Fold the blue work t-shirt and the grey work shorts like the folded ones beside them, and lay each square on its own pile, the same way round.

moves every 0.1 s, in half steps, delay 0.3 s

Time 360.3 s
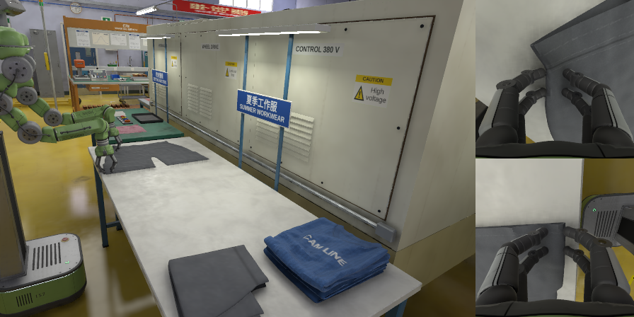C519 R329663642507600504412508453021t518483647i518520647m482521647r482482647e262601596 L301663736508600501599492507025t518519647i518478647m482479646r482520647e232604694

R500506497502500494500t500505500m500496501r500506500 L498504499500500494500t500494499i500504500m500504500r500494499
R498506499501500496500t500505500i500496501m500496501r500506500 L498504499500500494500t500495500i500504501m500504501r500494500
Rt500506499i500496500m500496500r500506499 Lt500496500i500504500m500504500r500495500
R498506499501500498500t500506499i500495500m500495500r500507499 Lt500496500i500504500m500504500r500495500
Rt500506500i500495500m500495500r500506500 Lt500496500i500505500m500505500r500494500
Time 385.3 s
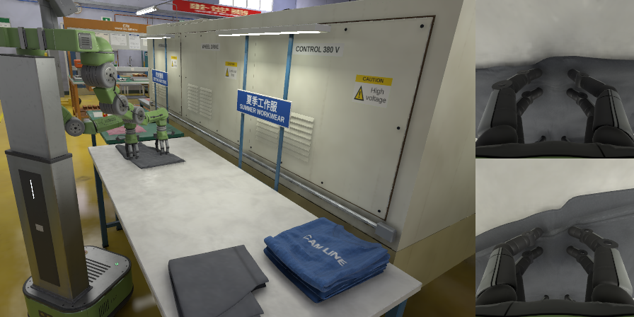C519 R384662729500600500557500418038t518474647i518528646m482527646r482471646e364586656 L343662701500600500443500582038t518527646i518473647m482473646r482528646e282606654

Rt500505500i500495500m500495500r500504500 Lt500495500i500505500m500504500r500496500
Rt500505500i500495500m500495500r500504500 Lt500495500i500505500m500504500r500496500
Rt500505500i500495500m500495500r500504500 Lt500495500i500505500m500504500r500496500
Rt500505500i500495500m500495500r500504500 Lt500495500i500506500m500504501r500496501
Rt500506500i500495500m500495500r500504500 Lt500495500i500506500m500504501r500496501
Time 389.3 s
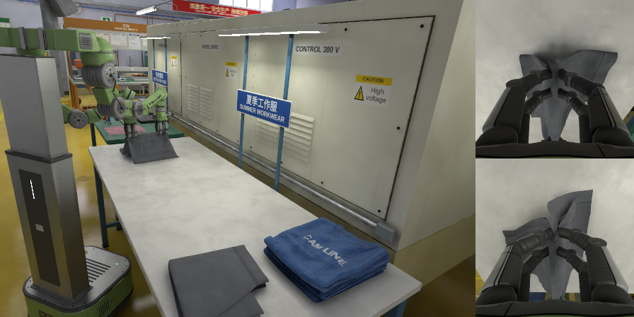C519 R384630729500600500557500418003t518493645i518511644m482508645r482488646e364578655 L343630701500600500443500582003t519510645i518491645m482491645r482510645e286596657

hold
hold
hold
hold
hold
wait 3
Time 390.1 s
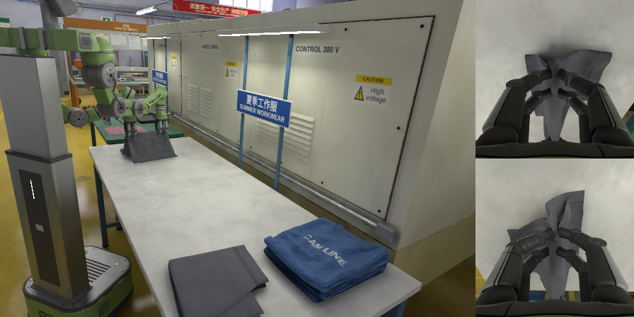C519 R384629729500600500557500418003t518493645i518511644m482508645r482488646e364577655 L343629701500600500443500582003t519510645i518491645m482491645r482510645e286594657

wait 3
R500492497 L497492497
R500478497e502480501 L498480499e497466500
R498462499e500460503 L498462499e497450500
R498448499e502448504 L498448496e500446500
R498442496e502448504 L497442495e502448501
R500442497e502448504 L497444497e502448504
R498448499e502450504 L498448499e502450504
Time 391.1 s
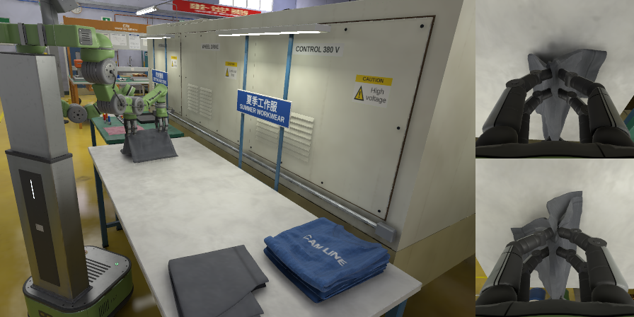C519 R384624729500600500557500418003t518493645i518511644m482508645r482488646e364573655 L344624701500600500443500582003t519510645i518491645m482491645r482510645e286588656

R498458499e500454503 L498458499e500456503
R498472499e502464501 L498472499e500468503
hold
hold
hold
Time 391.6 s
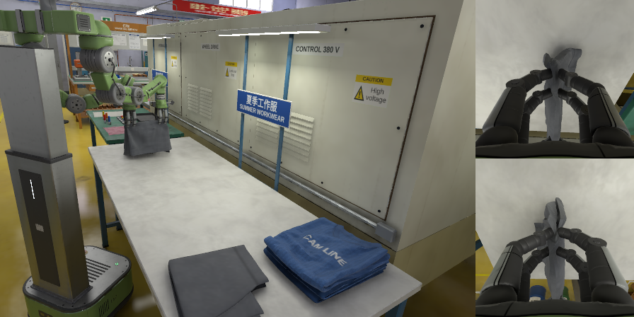C519 R384611729500600500557500418003t518493645i518511644m482508645r482488646e364560655 L343611701500600500443500582003t519510645i518491645m482491645r482510645e286575656

hold
hold
R500476497503500503500 L497476497502500501500
R500456497506500502500 L497456497505500504500
R500446497507502504500e503492500 L496448499507502504500e504454498
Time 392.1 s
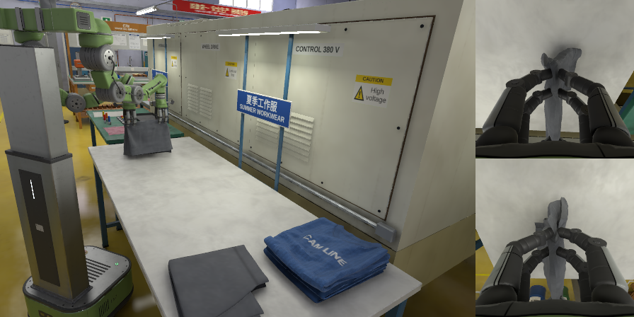C519 R384611729500600500557500418003t518493645i518511644m482508645r482488646e364559655 L344611701500600500443500582003t519510645i518491645m482491645r482510645e286574656

R500452494506504505500 L494454500506504502500
R500456494506504505500 L493458502505506504500
R501462496505506504500 L493462505506506505500
R500464497506510502500 L490464512507508504500
R498466499506512502500 L486466517506512502500
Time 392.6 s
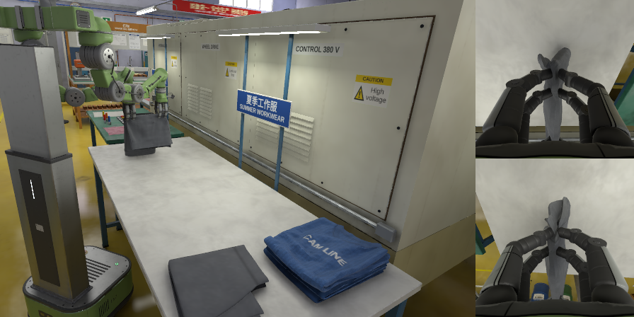C519 R384600729497600505555506417003t518493645i518511644m482508645r482487646e365557654 L343601702498600504445495583003t519510645i518491645m482491645r482510645e286566656

R494468498506516502500m500467479 L479468521506516502500
R493468499507520504500 L475470526507520504500
R491474498506522502500 L474476530507522504500
R491476498505522504500 L474478533506522502500
R491480498503522503500 L474480533504522501500
